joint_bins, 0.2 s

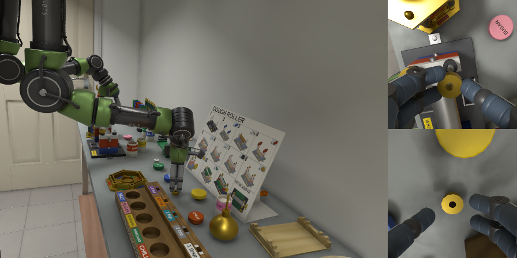R joints 25 -10 93 40 -75 96, 407 -295 41, 0 0 -100, -62 -78 0, 34, tips 0 -26 146, 12 25 147, -12 25 146. L joints 13 -16 116 24 -67 130, 426 271 148, 6 11 -99, 85 -52 0, 15, tips 0 16 145, 12 -15 146, -12 -17 147. Torso joints 837. Base. Camera -110 -924 456, 65 71 -26, 75 -65 10

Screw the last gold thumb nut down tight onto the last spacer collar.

128 128 128 128 128 128 69 128 128 128 128 128 128 128 128 128 128 128 126 126 133 131 1 128 128 128 128 128 128 128 128 128 128 128 128 128
